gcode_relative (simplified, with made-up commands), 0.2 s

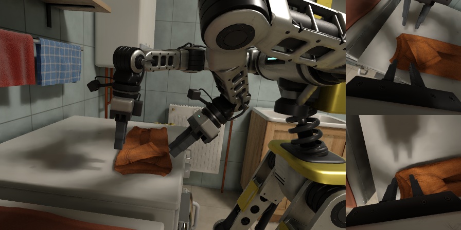R 523 96 922, 8 0 -100, 6 -100 0, 32. L 380 89 909, 70 4 -72, 5 -100 0, 32. Base. Camera 412 627 1120, -4 -98 -22, -100 2 8

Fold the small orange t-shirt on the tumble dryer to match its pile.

T1 G91 G1 X-1.6 Y1.7 Z-20.1 A-0.1 B1.3 C0.0 S32.3
T2 G91 G1 X8.0 Y2.1 Z-11.0 A-0.6 B4.6 C0.0 S32.3
